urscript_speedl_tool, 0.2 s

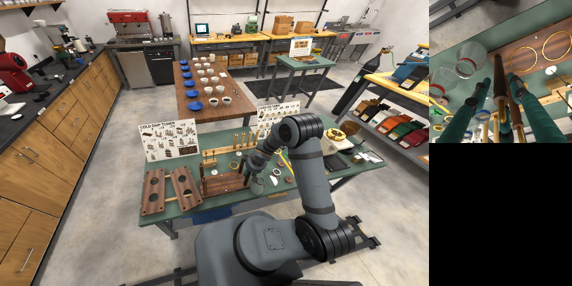R 213 773 472, -1 97 25, -84 12 -52, 42. Base. Camera 953, 0 73 68, 100 0 0

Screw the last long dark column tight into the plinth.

speedl(in_tool([-0.002, -0.007, -0.003, 0.00, 0.00, 0.00]), a=5)
rq_move(170)
set_base([0.000, 0.000, 0.00])
